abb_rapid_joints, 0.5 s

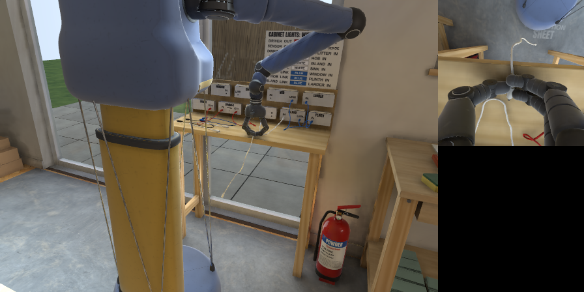R joints 82 54 -124 128 -57 -33 68, 481 -291 858, 9 0 -100, 3 100 0, 0, tips 0 -12 159, 15 1 157, -15 13 162. Torso joints 879. Camera -963 -661 1377, 86 34 -37, 38 -93 1
MoveAbsJ [82.1,54.1,-124.0,128.2,-56.7,-32.8,68.4], vmax, fine, tool0;
g_MoveTo 0.0;
Set_thumb [0.0,-11.9,159.4];
Set_index [15.2,0.6,157.0];
Set_middle [-15.2,12.9,161.8];
Set_torso [878.9];

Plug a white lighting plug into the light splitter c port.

MoveAbsJ [83.0,54.5,-123.6,129.3,-58.0,-32.3,69.4], vmax, fine, tool0;
g_MoveTo 21.5;
Set_thumb [0.0,-22.5,158.4];
Set_index [15.2,21.2,160.2];
Set_middle [-15.2,20.8,159.9];
